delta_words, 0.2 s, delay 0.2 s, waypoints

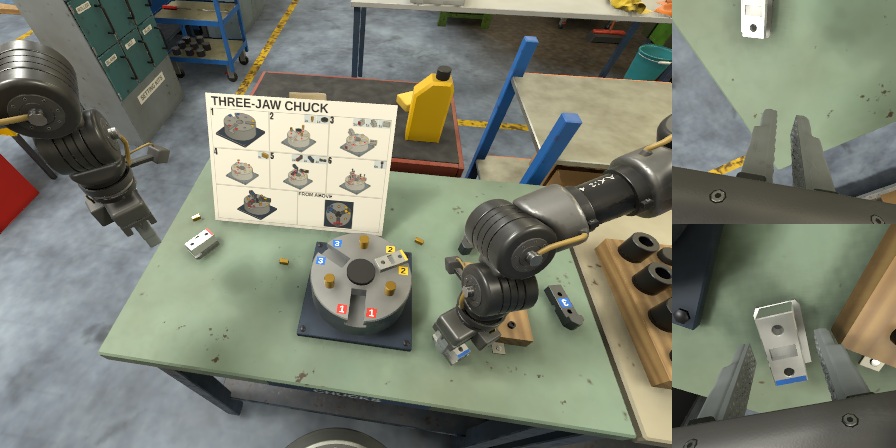R 221 613 212, 0 100 0, 89 0 46, 50. L -337 481 353, 0 100 0, 65 0 -76, 14. Base. Camera 652, 0 78 62, 100 0 0

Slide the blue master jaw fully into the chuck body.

R right 0 ccw 1 close 50 L right 0 cw 1 B500500500
